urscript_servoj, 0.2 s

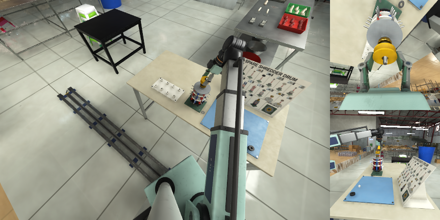R joints -46 105 123 123 16 -106 -90, 478 527 265, -21 16 -96, -63 -77 1, 57. Torso joints 668. Base. Camera -10 226 783, 26 42 -87, 85 -53 0
servoj([-0.8012, 1.8340, 0.123, 0.123, 0.2774, -1.8511, -1.5779])
rq_move(103)
set_torso([0.668])
set_base([0.000, 0.000, 0.0000])

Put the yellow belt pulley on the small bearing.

servoj([-0.8013, 1.8257, 0.122, 0.122, 0.2765, -1.8422, -1.5800])
rq_move(129)
set_base([0.000, 0.000, 0.0001])
